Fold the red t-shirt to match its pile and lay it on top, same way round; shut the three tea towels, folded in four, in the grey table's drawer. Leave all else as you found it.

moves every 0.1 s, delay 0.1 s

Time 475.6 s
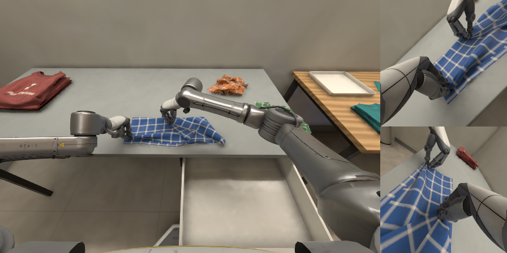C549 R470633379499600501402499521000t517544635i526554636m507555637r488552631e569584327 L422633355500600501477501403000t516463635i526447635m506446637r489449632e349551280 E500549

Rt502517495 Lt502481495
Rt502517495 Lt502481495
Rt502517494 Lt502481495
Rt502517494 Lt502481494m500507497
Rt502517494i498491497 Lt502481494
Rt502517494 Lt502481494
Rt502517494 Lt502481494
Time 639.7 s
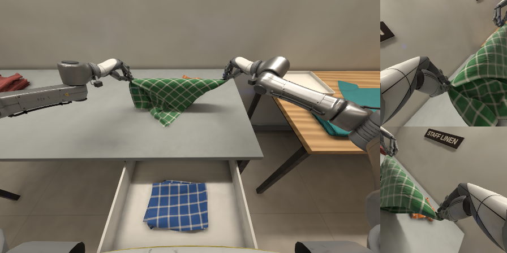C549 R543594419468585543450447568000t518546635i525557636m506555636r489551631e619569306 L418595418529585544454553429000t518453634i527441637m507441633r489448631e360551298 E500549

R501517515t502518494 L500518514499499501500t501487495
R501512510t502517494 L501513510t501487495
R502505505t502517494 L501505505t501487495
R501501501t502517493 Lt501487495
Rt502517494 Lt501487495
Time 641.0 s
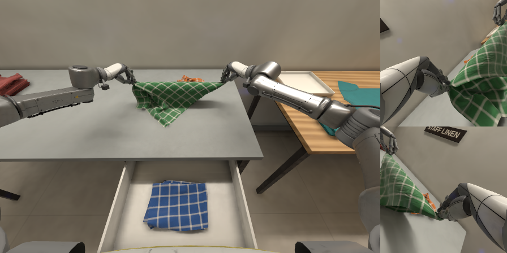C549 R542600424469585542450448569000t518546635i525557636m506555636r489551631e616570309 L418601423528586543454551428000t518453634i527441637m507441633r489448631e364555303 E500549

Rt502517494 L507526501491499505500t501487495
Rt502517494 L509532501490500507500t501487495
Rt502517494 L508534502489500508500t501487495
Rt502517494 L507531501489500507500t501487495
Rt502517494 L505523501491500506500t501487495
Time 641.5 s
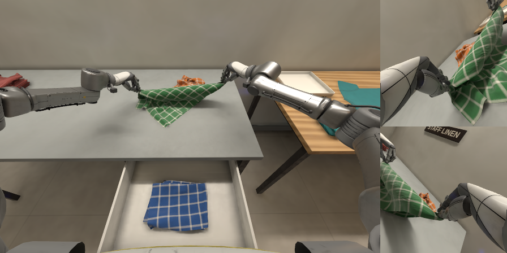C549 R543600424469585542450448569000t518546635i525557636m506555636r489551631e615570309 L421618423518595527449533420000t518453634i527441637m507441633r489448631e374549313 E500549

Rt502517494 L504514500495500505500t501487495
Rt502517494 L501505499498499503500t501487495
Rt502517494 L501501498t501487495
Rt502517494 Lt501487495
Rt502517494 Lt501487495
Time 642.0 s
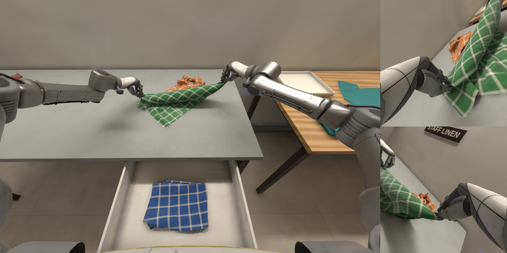C549 R543600424469585542450448569000t518546635i525557636m506555636r489551631e615570309 L422624423513597521448524418000t518453634i527441637m507441633r489448631e378547316 E500549

Rt502517494 L500499499t501487495
Rt502517494 Lt501488496i496515495m500500501r500500501
Rt502517494 Lt499499498i498505498m500494501r500491502
Rt502517494 Lt497514500i499487500m500485502r500481501
Rt502517494 Lt496523500i498486498m500483501r500477501
Rt502517493 Li500480500m500487501r500486499
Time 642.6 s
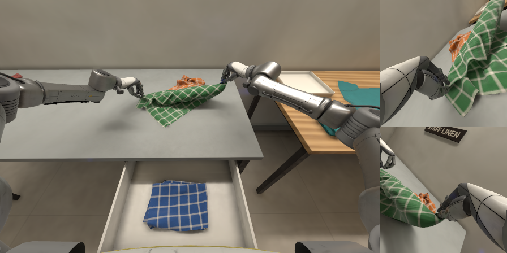C549 R543600424469585542450448569000t518546635i525557636m506555636r489551631e615570309 L422624423513597521448524418011t517461634i526436637m507431635r489434632e378547316 E500549

Rt502517493 Li499489499r500491499
Rt502517494
Rt502518494
Rt502518494
Rt502518494
Rt502517493
Rt502517493
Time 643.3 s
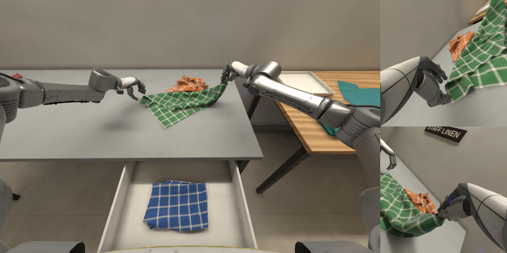C549 R543600424470585542450448569000t518546635i525557636m506555636r489551631e616570309 L422624423513597521448524418039t514477634i525421635m507422635r489421632e378547316 E500549

Rt502517493
Rt502518494
Rt502518494
Rt502518494
Rt502517494 L498498498
Rt502517493 L493496498499500501500
Rt502517493 L488492499497500501500
Rt502517494 L488487499496500502500
Rt502518494 L491482498497499502500
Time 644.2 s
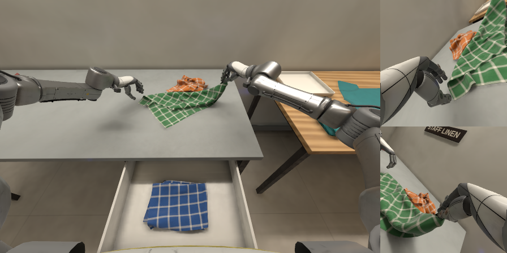C549 R543600424470585542450448569000t518546635i525556636m506554636r489551631e616570309 L419622423512598518448522417039t514477634i525421635m507422635r489421632e378545316 E500549

Rt502518494 L496479495497498502500
Rt502518494 L499476493497498502500
Rt502517493 L500473491498498502500
Rt502517493 L501473489498498501500
Rt502517493 L501476489498498501500
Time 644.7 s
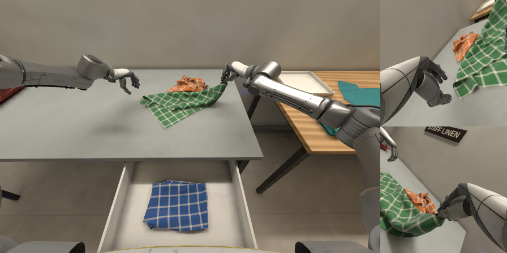C549 R543600424469585542450448569000t518546635i525557636m506555636r489551631e615570309 L417609420508599514450516415039t514477634i525421635m507422635r489421632e378528315 E500549

Rt502518494 L500482492
Rt502518494 L501491495
Rt502518494
Rt502517494
Rt502517493
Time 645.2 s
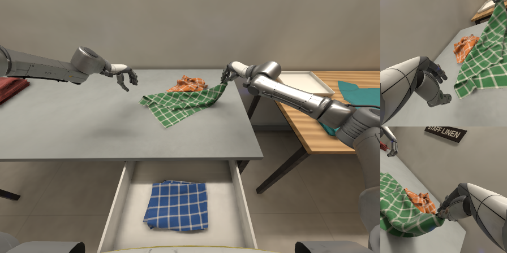C549 R543600424470585542450448569000t518546635i525557636m506555636r489551631e615570309 L417605418507599513451515414039t514477634i525421635m507422635r489421632e378523314 E500549

Rt502517493
Rt502517494
Rt502518494 L501498499
Rt502518494
Rt502518494 L501499498
Rt502517493 L501499498
Rt502517493
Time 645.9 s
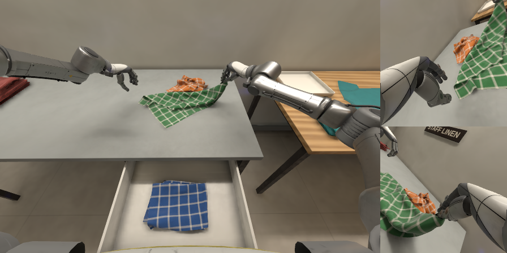C549 R543600424470585542450448569000t518546635i525557636m506555637r489551631e615570309 L417604418507599513451515414039t514477634i525421635m507422635r489421632e378523314 E500549

Rt502517493
Rt502518494 L505499494500499500500
Rt502518494 L511499487499498500500
Rt502518494 L519500478499497501500
Rt502517494 L526500472499496501500
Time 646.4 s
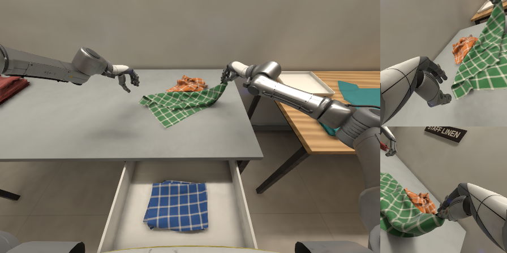C549 R543600424470585542450448569000t518546635i525557636m506555636r489551631e616570309 L421605414507599512453514413039t514477634i525421635m507422635r489421632e378521313 E500549

Rt502517493 L529502469498495501500
Rt502517493 L530504470498495501500
Rt502517494 L530506472498495501500
Rt502518494 L529507474498495501500
Rt502518494 L529508475498495501500
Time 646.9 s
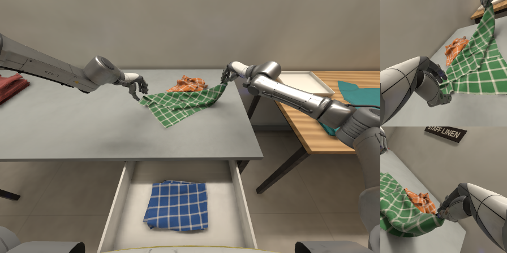C549 R543600424469585542450448569000t518546635i525557636m506555636r489551631e615570309 L437607398504599510462511408039t514477634i525421635m507422635r489421632e385506313 E500549

Rt502518494 L529508477498495501500
Rt502517493 L528509479497494501500
Rt502517493 L528511480497494501500e525496513
Rt502517493 L528514482498494501500e522504514
Rt502518494 L527519483497493501500e521511516
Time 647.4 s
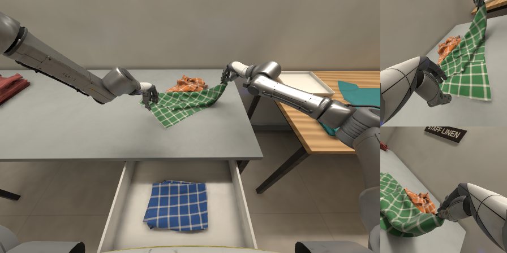C549 R543600424469585542450448569000t518546635i525556636m506554636r489551631e615570310 L452614387502600506472506404039t514477634i525421635m507422635r489421632e397502318 E500549

Rt502518494 L527523485497492501500e520519518
Rt502518494 L527527486497492501500e516526519
Rt502517494 L523525488498493501500e511527516
Rt502517493 L517519492499495500500e507524512
Rt502517493 L510511495499497500500e503516507
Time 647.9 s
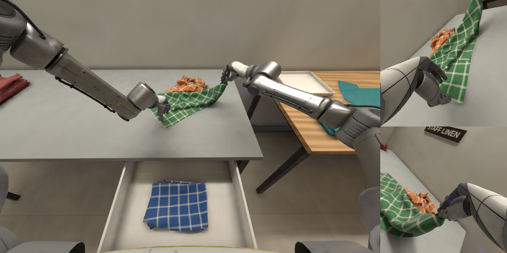C549 R543600424469585542450448569000t518546635i525557636m506555636r489551631e615570309 L464626381500600501485501401039t514477634i525421635m507422635r489421632e404513326 E500549

Rt502517494
Rt502518494
Rt502518494
Rt502518494
Rt502517493
Rt502517493
Rt502517493 L499500500
Rt502518494
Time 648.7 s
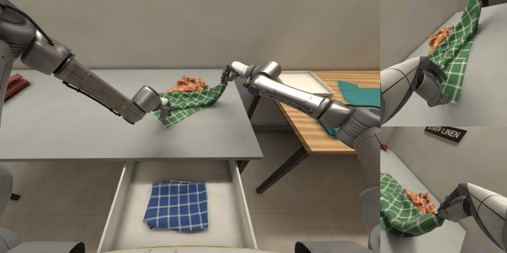C549 R543600424469585542450448569000t518546635i525557636m506554636r489551631e615570309 L465627380500600501486500401039t514477634i525421635m507422635r489421632e404514326 E500549

Rt502518494
Rt502518494 L499499499
Rt502517494
Rt502517493 L499500499
Rt502517493 L500503499
Rt502517494 L500507499e497514503
Rt502518494 L500511500e491522503
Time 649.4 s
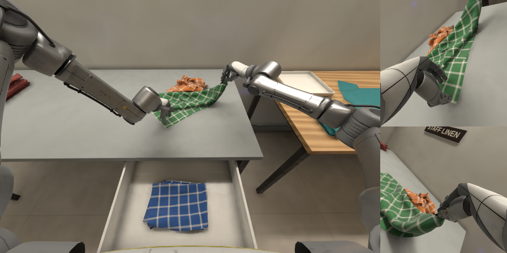C549 R543600424469585542450448569000t518546635i525556636m506554636r489551631e615570309 L465629381500600500486500401039t514477634i525421635m507422635r489421632e404515327 E500549

Rt502518494 L499513500e488525502
Rt502518494 L499511500e492522502
Rt502517493 L499507499e495515501
Rt502517493
Rt502517493
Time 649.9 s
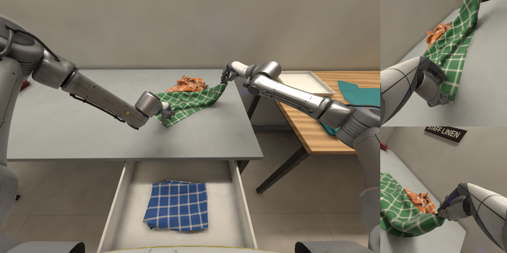C549 R543600424469585542450448569000t518546635i525557636m506555636r489551631e615570309 L465634381500600500486500401039t514477634i525421635m507422635r489421632e400525327 E500549

Rt502518494
Rt502518494
Rt502518494
Rt502517494 L500501499
Rt502517493 L500502499
Rt502517493 L499502499
Rt502517494 L499503499m500499500
Rt502518494
Rt502518494
Rt502518494
Rt502517493 L499502499
Rt502517493
Rt502517493
Rt502518494
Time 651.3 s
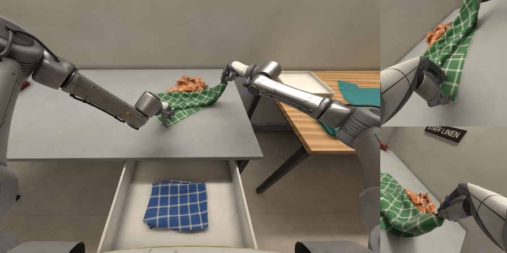C549 R543600424469585542450448569000t518546635i525557636m506555636r489551631e615570310 L465634381500600500486500401040t514477634i525421635m507421635r489421632e400525328 E500549

Rt502518494
Rt502518494
Rt502517494
Rt502517493 Lt500498500i500502500m500502500r500503500
Rt502517493 L499502498501500500500t501495500i500505500m500505500r500506500
Rt502517494 L499502497
Rt502518494 L499502496i500505500m500505500r500506500
Rt502518494 Lt501496500i500505500m500505500r500506500
Rt502518494 L499502497i500505500m500505500r500506500
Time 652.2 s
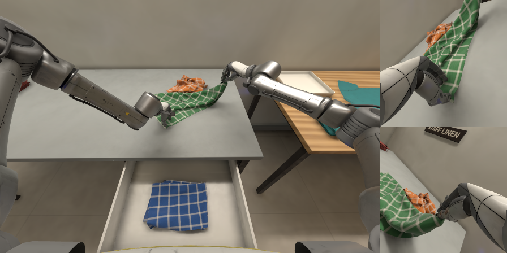C549 R543600424469585542450448569000t518546635i525557636m506555636r489551631e615570310 L465634380500600501486501401030t515474634i525427635m507427635r489429632e399525327 E500549

Rt502517493 L499502496t501496500i500505500m500505500r500506500
Rt502517493 L500502496t501496500i500505500m500505500r500506500
Rt502517493 L500502496t501496500i500505500m500505500r500506500
Rt502518494 L499502496t501496500i500505500m500505500r500506500
Rt502518494 L499502496t501496500i500506500m500505500r500506500
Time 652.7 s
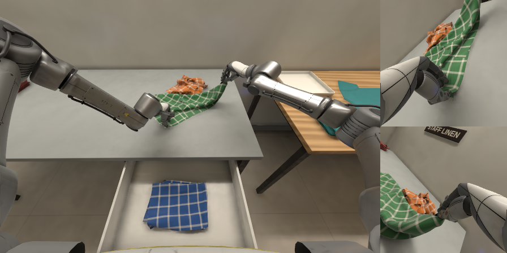C549 R543600424469585542450448569000t518546635i525556636m506554636r489551631e615570310 L465634379500600501486501401017t515468634i525434636m507436635r489439632e398526327 E500549

Rt502518494 L499502496t501496500i500506500m500505500r500506499
Rt502517494 Lt501496501i500506500m500505500r500506499
Rt502517493 Lt501496501i500506500m500505500r500505500
Rt502517493 Lt501495500i499506500m500505500
Rt502517494 L500503498t501493500i499507499m500506500
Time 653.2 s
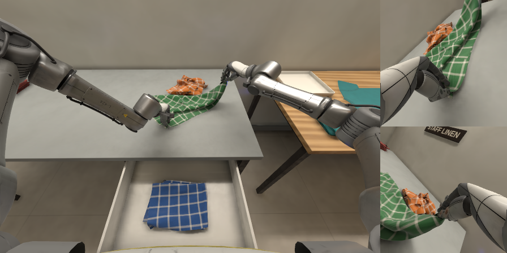C549 R543600424469585542450448569000t518546635i525557636m506555636r489551631e615570310 L465634378500600501486501401004t516463635i526443636m507443636r489448631e398526327 E500549

Rt502518494 Lt501493500
Rt502518494 L500502499t501493500
Rt502518494 Lt501493498i500502499m500503499
Rt502517493 Lt502487496i499505498m499505498
Rt502517493 Lt502483494i498507497m499506497
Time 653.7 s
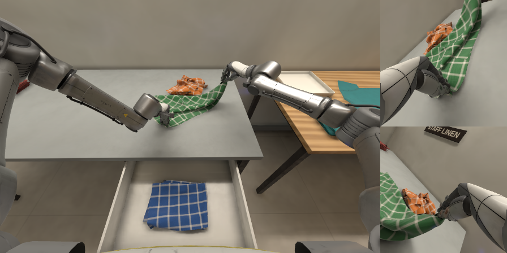C549 R543600424469585542450448569000t518546635i525557636m506555636r489551631e615570310 L465633378500600501486501401000t517458635i525450634m506449636r489449631e398526327 E500549

Rt502517493 Lt502482493
Rt502518494 Lt502482493
Rt502518494 Lt502483494
Rt502518494 L499501499t502483494
Rt502517494 L499496499t502483494
Rt502517493 L499491498t502483494e495501498
Rt502517493 L500483498501501499500t502483494e490498495
Rt502517494 L499478499t502483494e492490494
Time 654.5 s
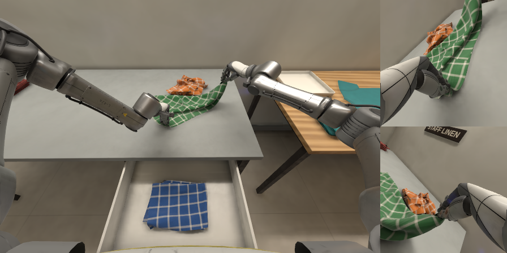C549 R543600424469585542450448569000t518546635i525557636m506555636r489551631e615570309 L465632378500600501486501401000t517457635i525450634m506451634r489449631e395525325 E500549

Rt502518494 L500475499t502483494e498485495
Rt502518494 L500476499t502483494
Rt502518494 L500481499t502483494
Rt502517493 L499487499t500498500i500496501m501494501r500496500
Rt502517493 L499493499
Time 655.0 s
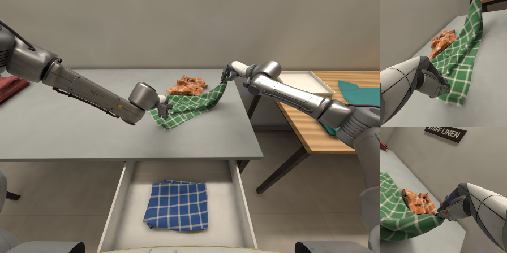C549 R543600424469585542450448569000t518546635i525557636m506555637r489551631e615570310 L465621378501600502485502401000t517457635i525450634m506451634r489449631e394518323 E500549

Rt502517493
Rt502518494 Lt501496498m500499500
Rt502518494 L500499499t501495499
Rt502518494 Lt501495498i500498500
Rt502517494 Lt501494499i500499500
Rt502517493 Lt501495498i501498500
Rt502517493 Li501498500
Rt502517494 Lt501496498
Rt502518494 Lt501495499
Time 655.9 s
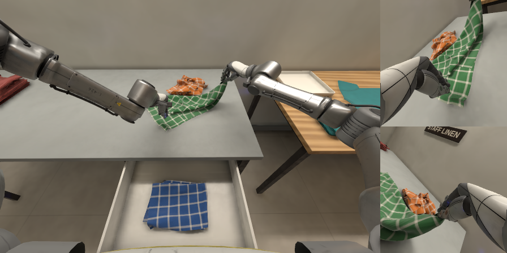C549 R543600424469585542450448569000t518546635i525557636m506555636r489551631e615570309 L465619378501600502485502401000t517458635i524448635m507446635r489445631e394517322 E500549

Rt502518494 Lt501494499m500501500
Rt502518494
Rt502517493 Lt501497499i501497501m499500500
Rt502517493 Li501496501m500499500
Rt502517493 Li501497500
Rt502518494 Lt501496499i500498500m500501500
Rt502518494 Li500498500m500501500
Rt502518494
Rt502517494 Lt501497499
Rt502517493 Li501497500
Rt502517493 Li501497500
Rt502517494 Lt501496498i501497500
Rt502518494 Li501497500
Rt502518494 Li501498500
Rt502518494 Lt501495499i500498500
